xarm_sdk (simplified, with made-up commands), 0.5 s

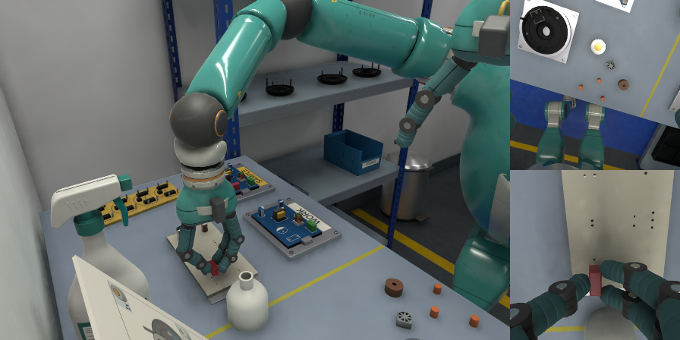R 545 -385 48, 0 -1 -100, -97 26 0, 6, tips 0 -12 146, 12 12 147, -12 11 147. L 431 -85 282, 0 0 -100, 0 -100 0, 126, tips 0 75 145, 12 -74 147, -12 -74 147. Camera 828 -15 435, -65 -62 -44, -68 73 -3
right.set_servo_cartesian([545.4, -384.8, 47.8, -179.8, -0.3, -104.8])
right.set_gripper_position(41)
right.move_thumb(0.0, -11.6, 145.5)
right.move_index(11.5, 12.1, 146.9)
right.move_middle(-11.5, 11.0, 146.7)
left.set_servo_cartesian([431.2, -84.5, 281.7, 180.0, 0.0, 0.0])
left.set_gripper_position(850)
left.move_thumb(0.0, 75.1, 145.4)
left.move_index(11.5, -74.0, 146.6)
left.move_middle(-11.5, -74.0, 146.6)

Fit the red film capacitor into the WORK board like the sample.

right.set_servo_cartesian([539.8, -383.1, 54.1, -179.9, -0.3, -101.8])
right.set_gripper_position(0)
right.move_thumb(0.0, -6.2, 143.7)
right.move_index(11.5, 7.8, 145.8)
right.move_middle(-11.5, 6.3, 144.9)
